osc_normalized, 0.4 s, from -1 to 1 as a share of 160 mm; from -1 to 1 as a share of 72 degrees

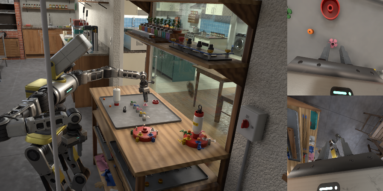R 297 -361 102, 0 0 -100, -50 -87 0, 37. L 503 571 58, 15 8 -99, 47 -88 0, 31. Base. Camera 736 -1314 796, -12 93 -35, 99 15 5

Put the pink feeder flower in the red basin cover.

[0.000, 0.000, 0.000, 0.000, 0.000, 0.000, 0.33, -0.012, 0.046, -0.035, 0.000, 0.000, 0.004, 0.44, 0.000, 0.000, 0.000]
